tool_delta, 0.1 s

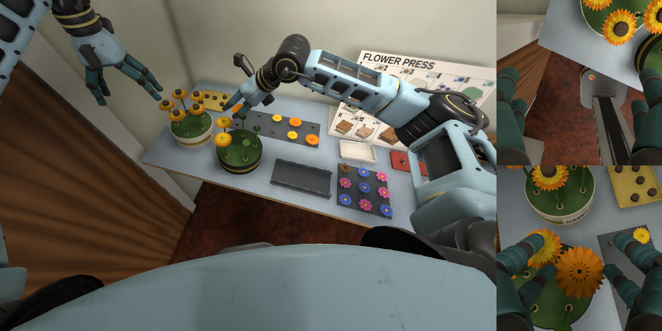R -35 354 431, -56 77 31, 49 0 87, 66, tips 19 -41 131, 19 41 131, -19 34 132, -19 -34 132. L -299 270 370, 0 100 0, 99 0 14, 112, tips 19 66 131, 19 -66 131, -19 -66 131, -19 66 131. Base. Camera 550, 0 86 51, 100 0 0

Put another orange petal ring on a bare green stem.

R489500499500500500501t500500500i500500500m500491499r500509499 L500500500
